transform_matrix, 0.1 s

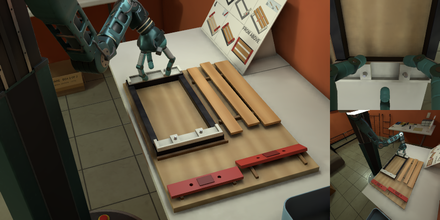R 100 421 869, 1 -1 -100, -97 -23 -1, 73, tips 0 -45 153, 38 22 153, -38 22 152. Base. Camera 700 -623 1590, -39 70 -59, 90 43 -7
matrix: 0.228 -0.974 0.015 0.100 -0.974 -0.228 -0.013 0.421 0.016 -0.011 -1.000 0.869; gripper: 0.073; thumb: 0.000 -0.045 0.153; index: 0.038 0.022 0.153; middle: -0.038 0.022 0.152
base: 0.000 0.000 0.000

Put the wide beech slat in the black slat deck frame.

matrix: 0.228 -0.973 0.036 0.114 -0.974 -0.227 0.016 0.415 -0.007 -0.039 -0.999 0.902; gripper: 0.087; thumb: 0.000 -0.052 0.153; index: 0.045 0.026 0.153; middle: -0.045 0.026 0.152
